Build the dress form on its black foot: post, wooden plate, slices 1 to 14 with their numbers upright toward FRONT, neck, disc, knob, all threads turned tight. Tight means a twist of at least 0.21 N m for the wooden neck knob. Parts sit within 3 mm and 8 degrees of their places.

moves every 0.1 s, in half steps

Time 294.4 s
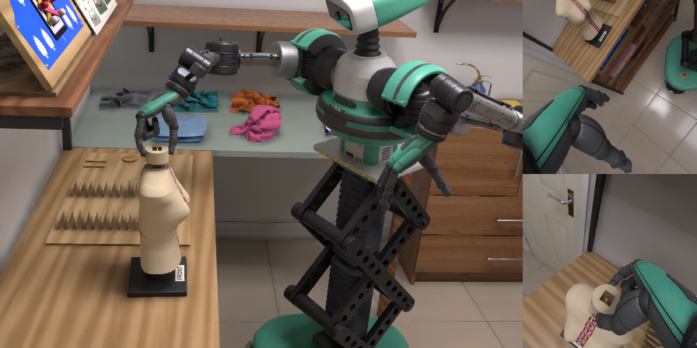C524 R446643591510594467405500469030t516516624i516577626m506545563r490543556l478542551e476614698 L581636538533594491591466475096t515512623i521394624m504394625r487393622l472396602e648613578

R500524500
R498516500
Rt501514498i500486498
Rt500505500i500495500
Rt500499500i501500500
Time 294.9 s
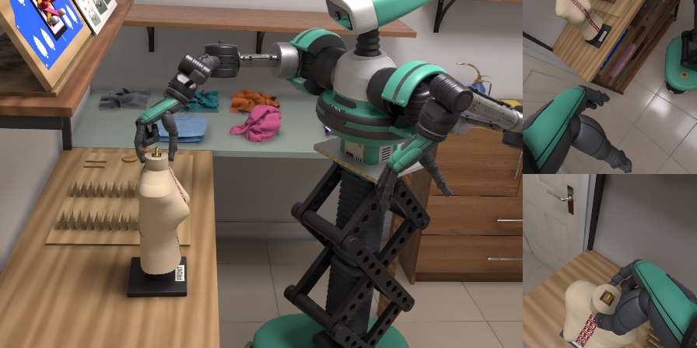C524 R446646591510594467405500469031t516516624i515578626m506545563r490543556l478542551e476616698 L581636538533594491591466475096t515512623i521394624m504394625r487393622l472396602e648613578

Rt500499500i501501500
Rt500498500i501502500
Rt500498500i500502500
Rt500495500i500505500m500500502r500499501l500499501
Rt499492500i499509500m500499506r500499502
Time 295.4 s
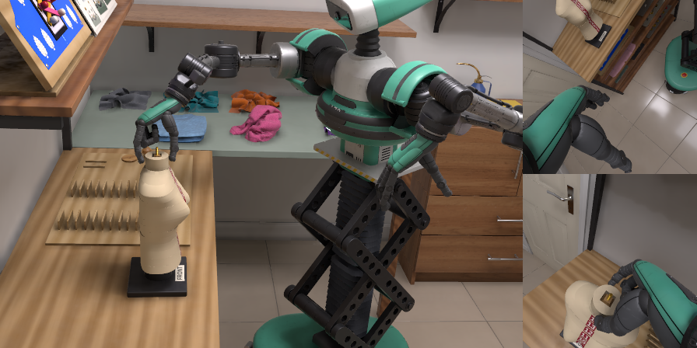C524 R446646591510594467405500469038t516511624i516583626m506545564r490542556l478541551e476616698 L581636538533594491591466475096t515512623i521394624m504394625r487393622l472396602e648613578

Ri499507500r500498506l501498505
Rm500500506r500499504l501499504
Rt500499500m500500506r500497504l501499506
Rr500498503
Rr500499503l500499504
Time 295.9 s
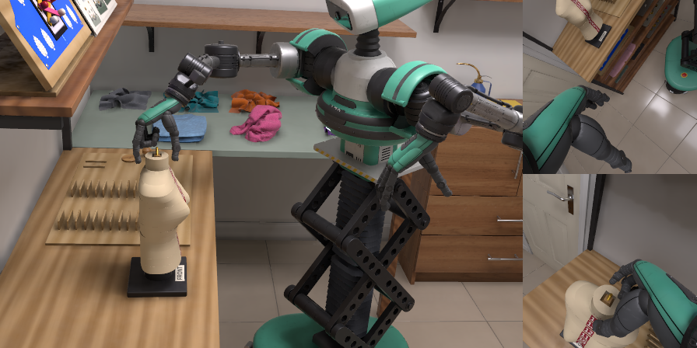C524 R446646591510594467405500469046t515505624i515588626m506544574r490539563l479539558e476616698 L581636538533594491591466475096t515512623i521394624m504394625r487393622l472396602e648613578

Rm500500501l500500502
Rr500501502l500500501
hold
R502484500
R502460500r500500501
R502440500
R502438500
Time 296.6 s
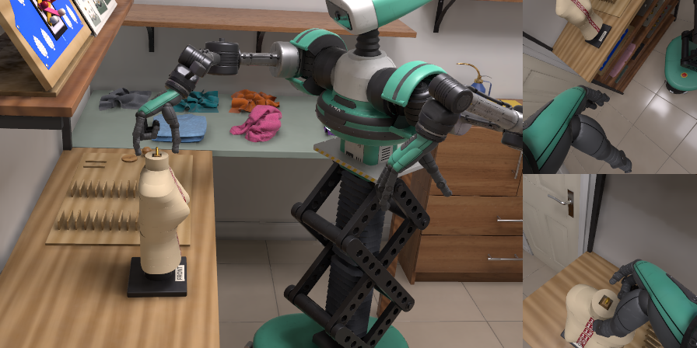C524 R446640591510594467405500469046t515505624i515588626m506544574r490540566l478539559e477613697 L581636538533594491591466475096t515512623i521394624m504394625r487393622l472396602e648613578

R504452500
R502476498
R500492500
hold
hold
hold
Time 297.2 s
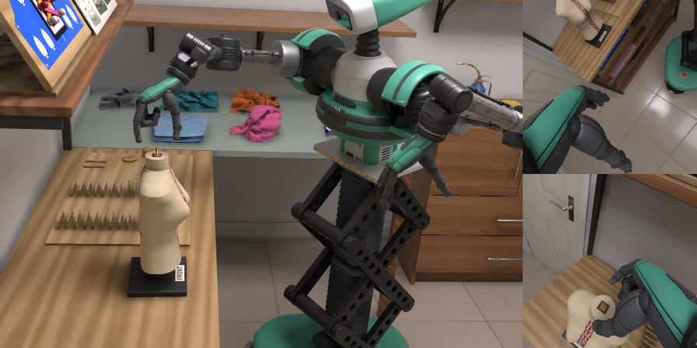C524 R446633591510594467405500469046t515505624i515588626m506544574r490540566l478539559e478611696 L581636538533594491591466475096t515512623i521394624m504394625r487393622l472396602e648613578

hold
Ri500501500
Rt500496500i500506500
Rt500490500i500512499
Rt500485499i500515498
Rt500487498i500511498
hold
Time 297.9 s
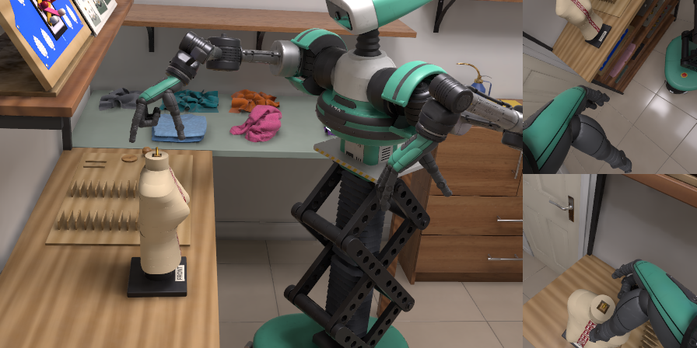C524 R446633591510594467405500469067t515491624i515604624m506544574r490540566l478539559e478611696 L581636538533594491591466475096t515512623i521394624m504394625r487393622l472396602e648613578

hold
hold
Rt500499500
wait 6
R492506522502502500500t500509502i500491502e490496522
R487512548502506500500t500514502i500486502
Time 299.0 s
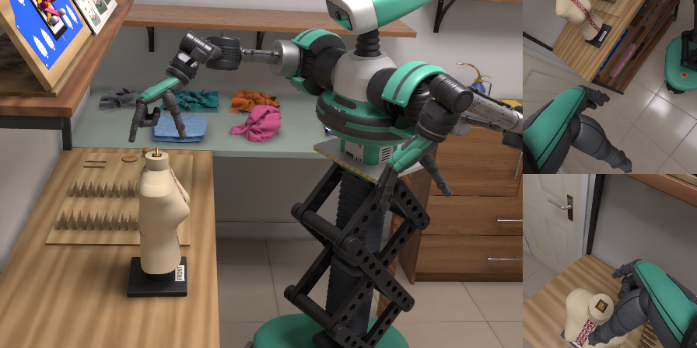C524 R446634593510594468404500470065t515492624i515600625m506544574r490540566l478539559e477610697 L581636538533594491591466475096t515512623i521394624m504394625r487393622l472396602e648613578

R477520580504510500500t500515500i500484497
R473524600506512500500t500512495i500489492
R469530612506512500500t500510489i500493491
R470532614506512500500t500504493i500496492e479512600
R468532614506512500500t500502495
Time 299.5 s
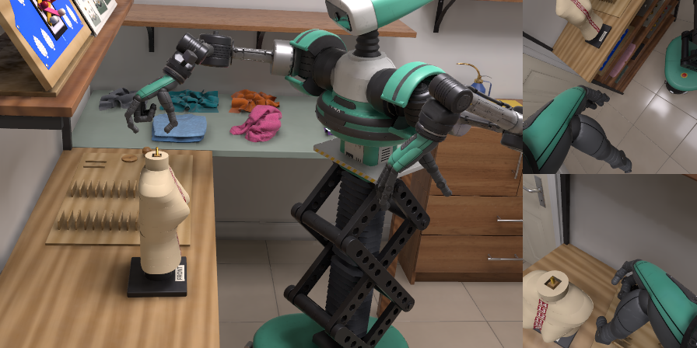C524 R439641619506595471402500480039t515509616i515583615m506544574r490540566l478539559e470614718 L581636538533594491591466475096t515512623i521394624m504394625r487393622l472396602e648614578

R467530612508512498500t500502499i500499500
R469532612508512498500t500507497i500496500m500500499r500501499l500500499
R469530612508512500500t500501497i500500499m500500501r500501500l501500500
R470532614508512500500
R470530614506512500500m500500501l500500501e517508592
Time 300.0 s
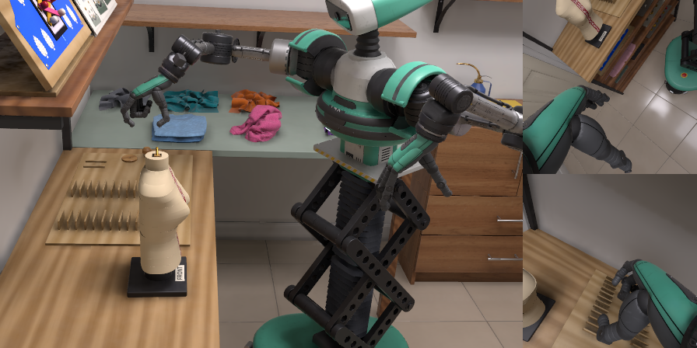C524 R431649647504597476400501491036t515512612i515582614m506544575r490541566l479539559e470618741 L581636538533594491591466475096t515512623i521394624m504394625r487393622l472396602e648614578

R469532612506512500500t500499500e521506586
R467530612506514500500e525508580
R467530612508514500500e531508580
R467530612506512500500
R469532612506512500500
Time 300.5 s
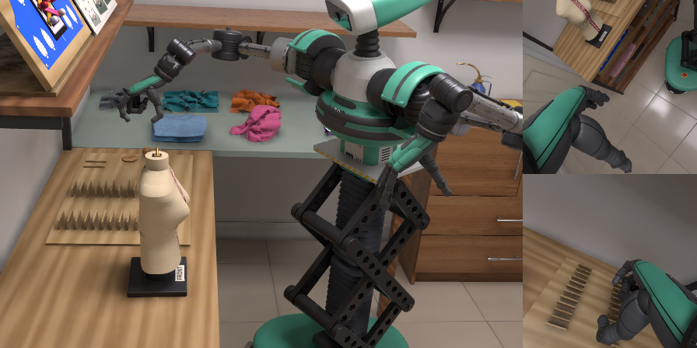C524 R423657675501598480400501502037t515511613i515582613m506544575r490541566l478539560e477620762 L581636538533594491591466475096t515512623i521394624m504394625r487393622l472396602e648614578

R469532612508512498500
R469530612508514500500
R469530612506512500500
R469532612506512500500
R469532612506512500500
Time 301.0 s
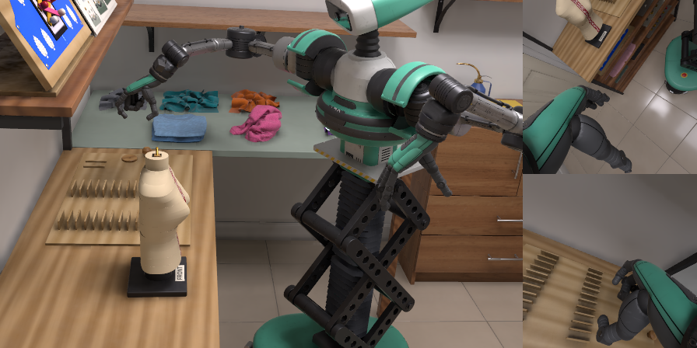C524 R416665704500599485401502513037t515511613i515582613m506544575r490541566l478539560e488621778 L581636538533594491591466475096t515512623i521394624m504394625r487393622l472396602e648614578

R469536610506514500500
R469542610506514500500
R469548606508514500500
R469554602508514500500
R471562598506514500500
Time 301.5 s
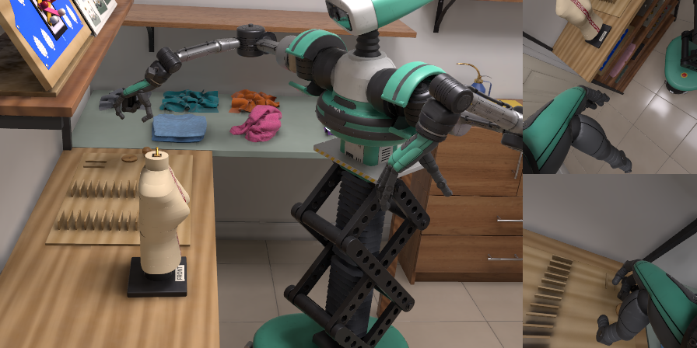C524 R408676731499600491403501524037t515511613i515582613m506544575r490541566l478539560e496621786 L581636538533594491591466475096t515512623i521394624m504394625r487393622l472396602e648614578

R473568598506514500500
R475572592506512500500
R475578588506514498500
R477584582506514498500
R477588578506514498500
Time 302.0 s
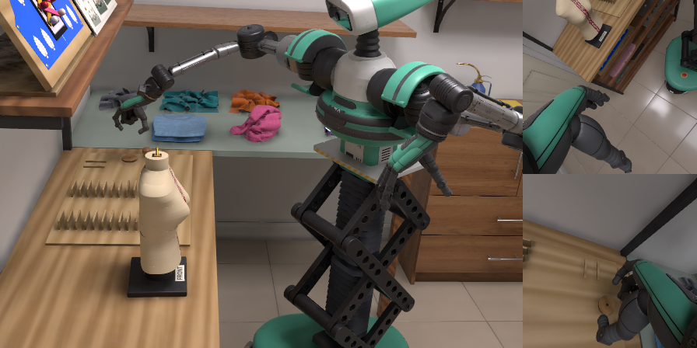C524 R402696753499600496406501535037t515511613i515582613m506544575r490541566l478539560e498621787 L581636538533594491591466475096t515512623i521394624m504394625r487393622l472396602e648614578

R479590574506512500500
R481588566506512500500
R485572554506510500500
R489550538504508500500
R494526520
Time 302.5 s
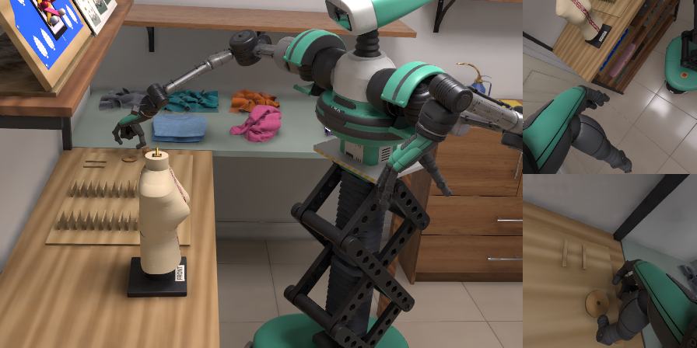C524 R399713768500600500410500543037t515511613i515582613m506544575r490541566l478539560e493626782 L581636538533594491591466475096t515512623i521394624m504394625r487393622l472396602e648614578

hold
hold
hold
R500516500
R498532500
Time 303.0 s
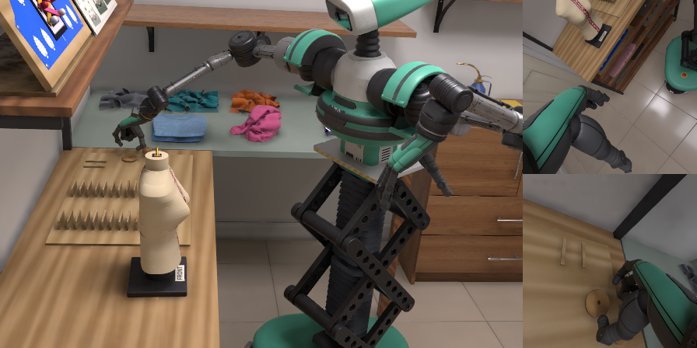C524 R399716768500600500410500543037t515511613i515582613m506544575r490541566l478539560e492627782 L581636538533594491591466475096t515512623i521394624m504394625r487393622l472396602e648614578

R500540500
R500534498
R500530500
R500526500
R500516500
